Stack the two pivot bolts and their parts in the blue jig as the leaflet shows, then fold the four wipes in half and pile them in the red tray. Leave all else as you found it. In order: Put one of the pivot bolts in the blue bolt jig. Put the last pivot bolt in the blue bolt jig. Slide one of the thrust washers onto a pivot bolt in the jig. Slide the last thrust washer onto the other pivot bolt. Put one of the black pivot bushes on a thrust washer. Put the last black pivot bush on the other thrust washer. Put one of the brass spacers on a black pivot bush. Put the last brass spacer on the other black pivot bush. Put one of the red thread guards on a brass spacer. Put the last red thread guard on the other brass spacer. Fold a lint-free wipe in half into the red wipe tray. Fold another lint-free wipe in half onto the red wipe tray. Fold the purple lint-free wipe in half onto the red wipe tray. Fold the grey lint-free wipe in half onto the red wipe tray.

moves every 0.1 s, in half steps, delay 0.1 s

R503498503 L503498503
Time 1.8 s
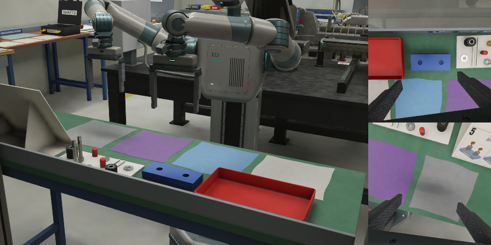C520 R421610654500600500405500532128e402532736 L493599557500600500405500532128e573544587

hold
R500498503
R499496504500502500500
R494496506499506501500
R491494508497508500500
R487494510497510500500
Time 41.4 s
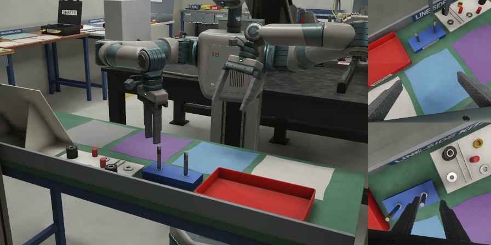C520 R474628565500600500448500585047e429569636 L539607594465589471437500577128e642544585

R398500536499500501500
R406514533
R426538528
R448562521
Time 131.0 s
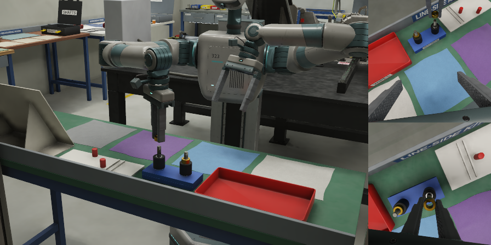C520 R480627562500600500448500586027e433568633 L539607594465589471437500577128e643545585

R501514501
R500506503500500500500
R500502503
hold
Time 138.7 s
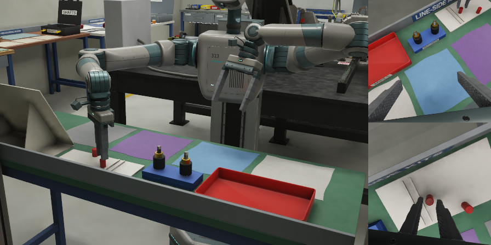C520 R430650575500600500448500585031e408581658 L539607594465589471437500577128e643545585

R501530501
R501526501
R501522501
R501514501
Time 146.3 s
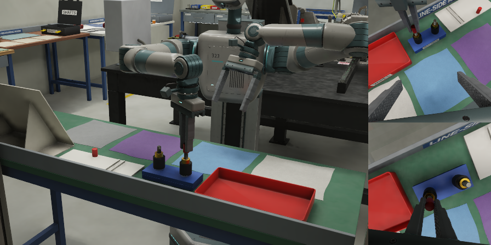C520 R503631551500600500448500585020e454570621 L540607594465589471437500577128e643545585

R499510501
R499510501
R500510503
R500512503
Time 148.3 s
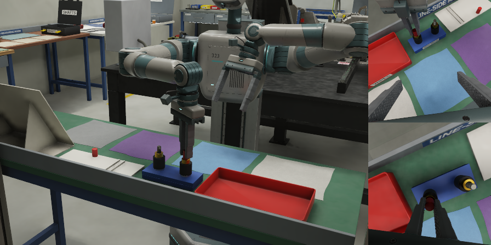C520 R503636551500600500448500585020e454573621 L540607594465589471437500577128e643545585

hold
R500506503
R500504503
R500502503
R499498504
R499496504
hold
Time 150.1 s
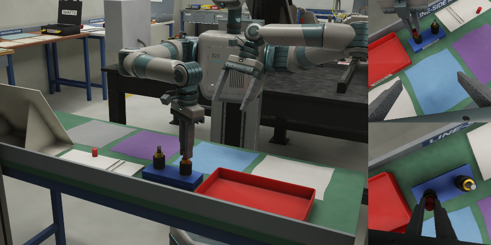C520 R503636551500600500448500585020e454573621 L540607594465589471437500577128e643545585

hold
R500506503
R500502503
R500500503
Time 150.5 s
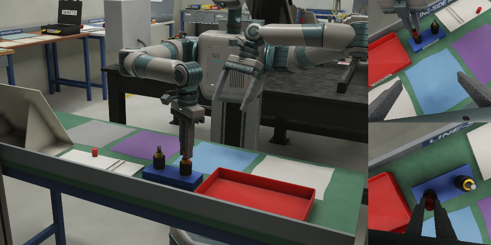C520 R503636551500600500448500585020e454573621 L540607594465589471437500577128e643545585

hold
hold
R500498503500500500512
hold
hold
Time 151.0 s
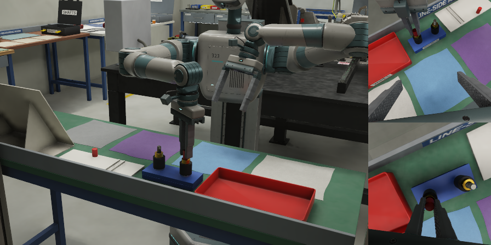C520 R503636551500600500448500585031e454573621 L539607594465589471437500577128e643545585

hold
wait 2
R499492504
R499486501
R499470501
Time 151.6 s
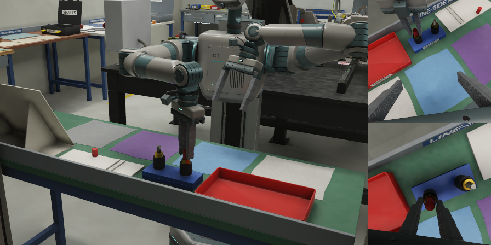C520 R503636551500600500448500585032e454573621 L540607594465589471437500577128e643545585

R497456503
R493446507
R480442514
R459454527
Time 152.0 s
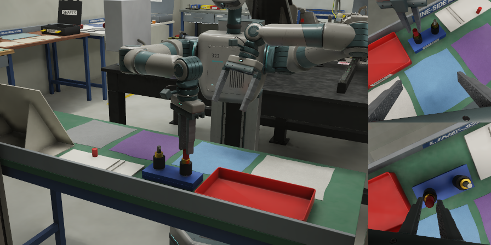C520 R503631551500600500448500586032e454570621 L540607594465589471437500577128e643545585

R435470536
R412484548
R399494555
R392498559
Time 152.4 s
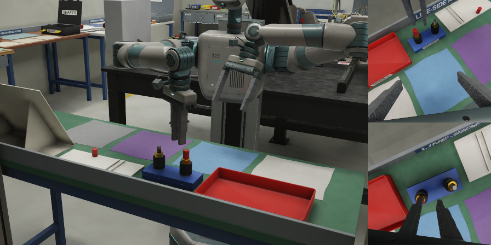C520 R495625556500600500448500585032e446567625 L540607594465589471437500577128e643545585

R391500560500500500500
R391500560
R391500560
R394504560e420504570
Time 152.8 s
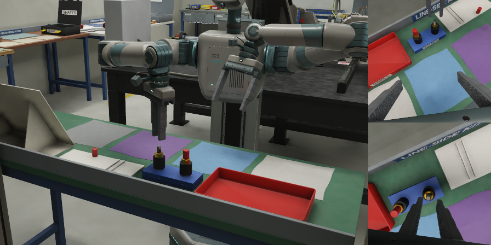C520 R478625564500600499448500585032e431568635 L539607594465589471437500577128e643545585

R394508560
R395516562
R395520562
R395526562
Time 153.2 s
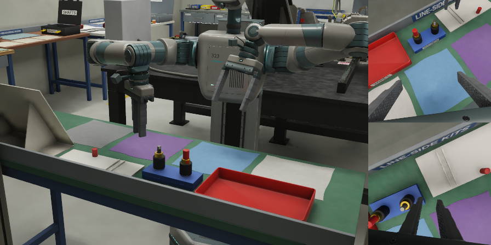C520 R462626573500600499448500585032e418569646 L539607594465589471437500577128e643545585

R396526560
R396526560500500500500
R398526562
R398526562
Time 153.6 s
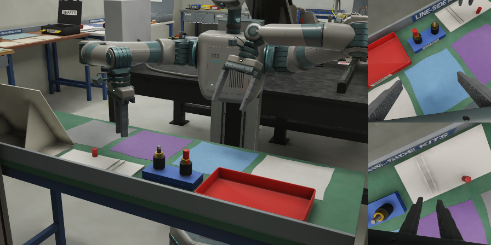C520 R445631582500600499448500585032e408572659 L539607594465589471437500577128e643545585

R398528562
R401528559
R408530555e466514571
R426536545
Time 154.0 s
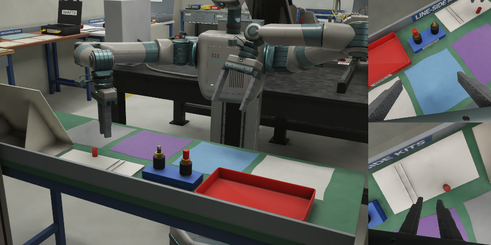C520 R429635591500600499448501585032e400576672 L539607594465589471437500577128e643545585

R447546532
R472552520
R486554511
R496544504
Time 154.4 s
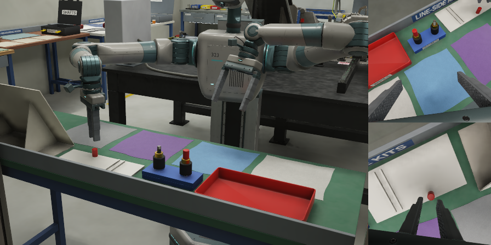C520 R419642597500600500448501585032e396578680 L539607595465589471437500577128e643544585

R500532503
hold
hold
hold
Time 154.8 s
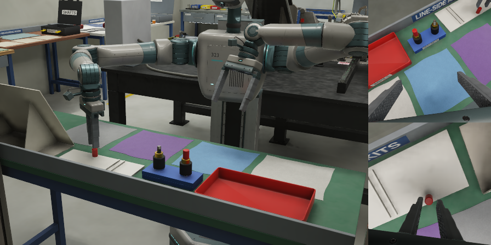C520 R418648598500600500448500585032e396581680 L539607594465589471437500577128e642544585

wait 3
R503498500
R504498499
hold
hold
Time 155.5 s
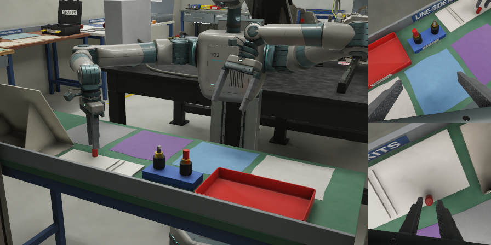C520 R418649597500600500448500585032e396581680 L539607594465589471437500577128e642544585

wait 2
R503504503
R503510503
R503518503
R501524501
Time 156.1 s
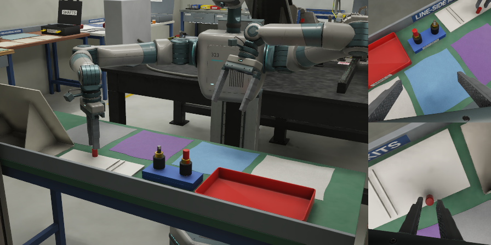C520 R419649597500600500448500585032e396582680 L539607594465589471437500577128e642544585

R501528501
R501528501
R503524500
R503520500500500500500
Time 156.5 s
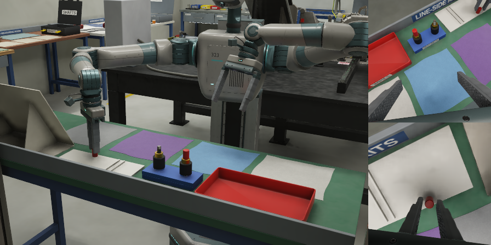C520 R419654597500600500448500585032e396584680 L539607594465589471437500577128e642544585

hold
R503506503
hold
hold
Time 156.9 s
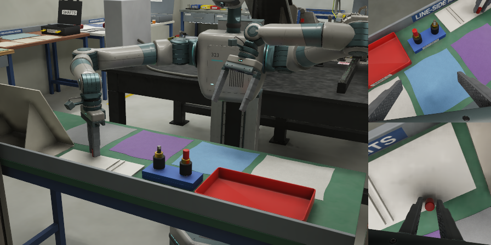C520 R419656597500600500448500585032e396585680 L539607594465589471437500577128e642544585

hold
hold
R501498501500500500468
hold
hold
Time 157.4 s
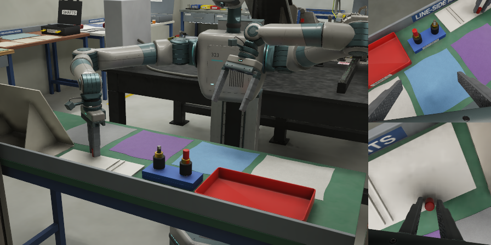C520 R419657597500600500448500585023e396585680 L539607594465589471437500577128e642544585

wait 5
R501496501
hold
R501492501
R501490501
R501486501
R501484501
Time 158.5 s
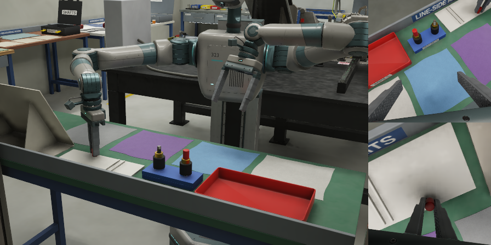C520 R419656597500600500448500585020e396585680 L539607594465589471437500577128e642544585

R501480501
R503476500
R506470497
R511466494
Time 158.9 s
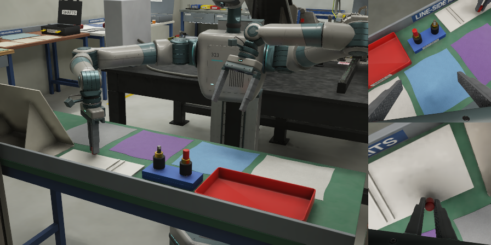C520 R419654597500600500448500585020e396584680 L539607594465589471437500577128e642544585

R524470487
R538474479
R552480471e520490452
R564484462e524490442
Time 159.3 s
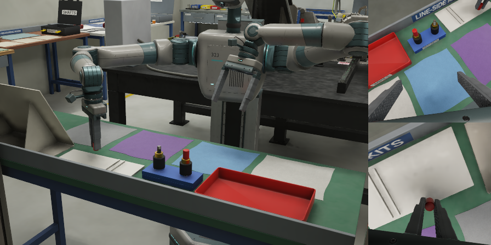C520 R421649596500600500448500585020e397582678 L539607595465589471437500577128e642544585

R572486457e533490434
R577486452
R581484451
R581482451
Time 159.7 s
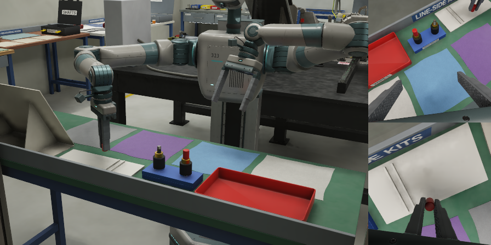C520 R431647589500600500448500585020e401580669 L539607594465589471437500577128e643545585

R579476452
R578468457
R574458461
R571448464
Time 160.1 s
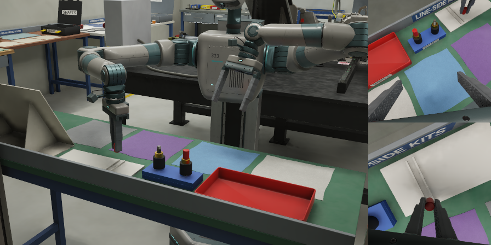C520 R444644582500600500448500585020e407579659 L539607594465589471437500577128e642545585

R568442464
R569440465
R569440465
R569440465
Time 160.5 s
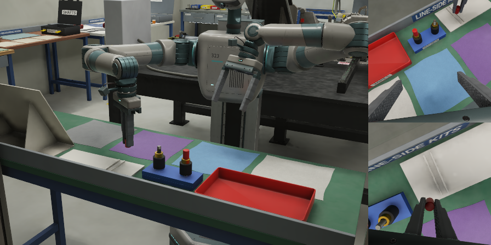C520 R454636576500600500448500585020e414575651 L539607594465589471437500577128e643545585

R568444466
R571450466
R572462468
R572474468
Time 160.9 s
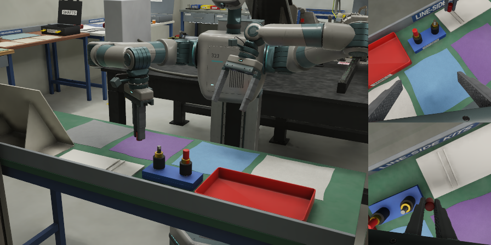C520 R465628570500600500448500586020e422570643 L539607594465589471437500577128e643545585

R568484469
R561492473e550486462
R550498479e541494468
R540504486
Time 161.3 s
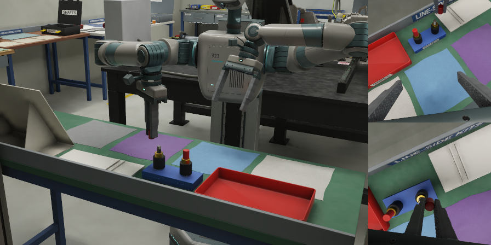C520 R476625565500600500448500586020e430568636 L539607594465589471437500577128e643545585

R526512492
R513516496
R506516500
R501512501
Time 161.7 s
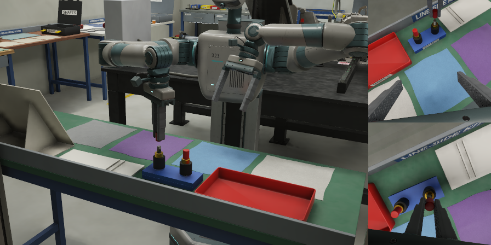C520 R481626563500600500448500585020e433568633 L539607594465589471437500577128e643545585

hold
R500504503
hold
hold
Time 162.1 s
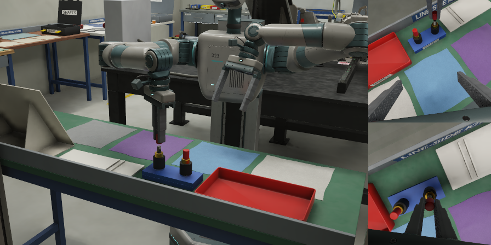C520 R481628563500600500448500585020e433569633 L539607594465589471437500577128e643545585

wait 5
R497498503
hold
hold
R500498503
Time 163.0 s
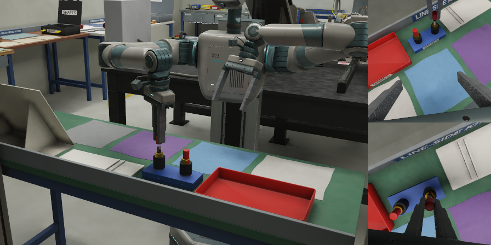C520 R481628563500600500448500585020e433569633 L539607594465589471437500577128e643545585

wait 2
R501500501
R501502501
R503506503
R503508503
R501510504
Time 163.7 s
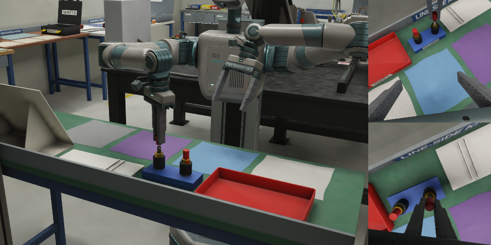C520 R481629563500600500448500585020e433570633 L539607594465589471437500577128e643545585

R500510503
R500510503
R500510503
R500512503
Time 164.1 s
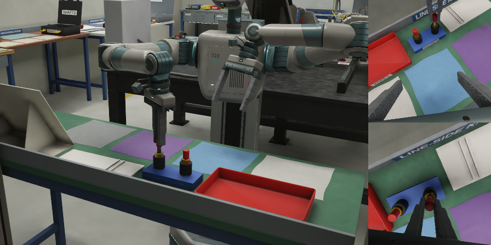C520 R481631563500600500448500585020e433571633 L539607594465589471437500577128e643545585

R500512503
R500512503
R500512503
R500512503
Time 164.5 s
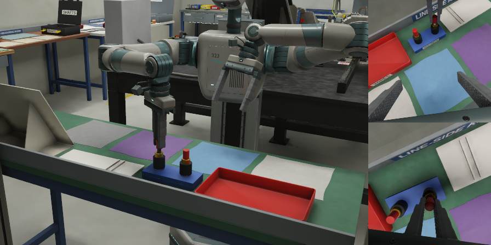C520 R481633563500600500448500585020e433572633 L539607594465589471437500577128e643545585

R500512503
R500512503
R500510503
R500510503
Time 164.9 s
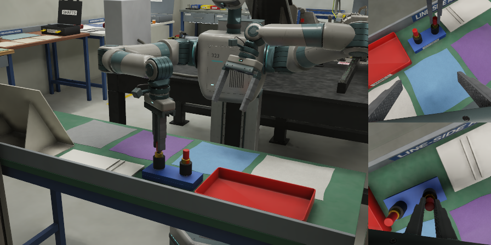C520 R481635563500600500448500585020e433573633 L539607594465589471437500577128e643545585

R501508501
R501508501
R500508503
R500506503
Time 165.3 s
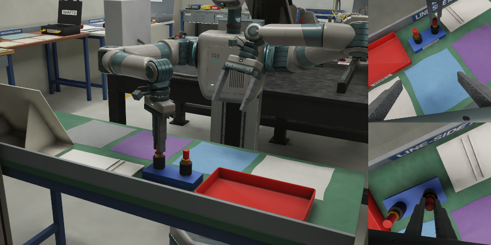C520 R481636563500600500448500585020e433574633 L539607594465589471437500577128e643545585

hold
R500504503
R500502503
R500500503
R500498503
hold
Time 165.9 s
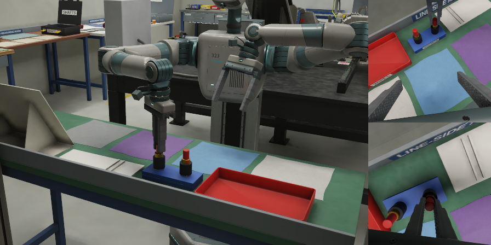C520 R481636563500600500448500585020e433574633 L539607594465589471437500577128e643545585

hold
R500498503500500500525
hold
hold
hold
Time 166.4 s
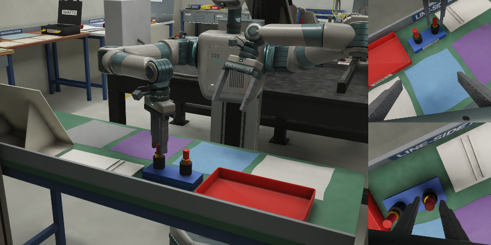C520 R481636563500600500448500585045e433574633 L539607594465589471437500577128e643545585

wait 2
R500494503 L501498501500498500460
R500490503 L506500500500496500460
R500482503 L511502497503492500460
R500474503 L517502494504488501460
R501464501 L524504490506484500463
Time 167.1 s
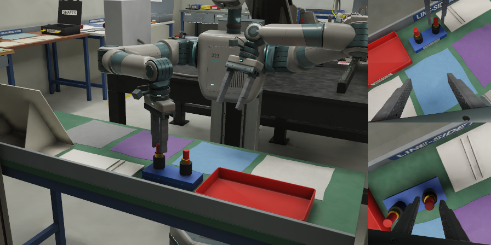C520 R481635563500600500448500585045e433574633 L540607594465589471435500576082e643545585

R501456501 L528506486507480501500
R504450504 L535508482508476500500
R507448510 L541508479510472501500
R517452520500506500500 L547510479511468500500
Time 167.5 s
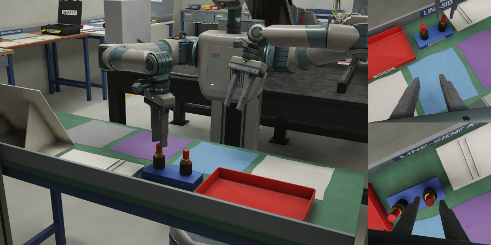C520 R481630563500600500448500585045e433570633 L544608592467590471428496570045e647546586

R525458531500514500500 L551510478513464501500
R538470544500520500500 L554512475516460502500
R549480555500526500500 L558512473516458502500e545516517
R558488561500528500500 L561514471516456502500e547514519
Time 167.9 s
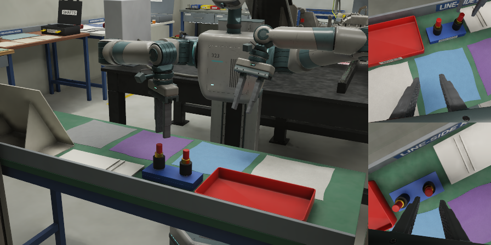C520 R484623566500600500453500588045e433567634 L552610588472592472417491555045e653549588

R562492563500530500500 L562514469516456502500
R568494557501530499500 L564514471516456502500
R575496547501530499500 L564514471516456502500
R582500532501530496500e534492478 L564514471516454502500
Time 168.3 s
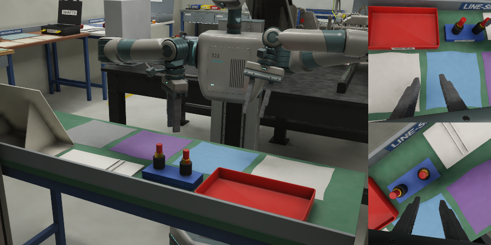C520 R494622575500600499467501594045e433565634 L561612583477594474407487533045e660551591

R588502520501528496500 L564514471517454500500
R592504510500528494500 L564514471517454500500
R595504508500528494500 L562512469516454502500
R595504505500528494500 L562514472514456500500e537516520
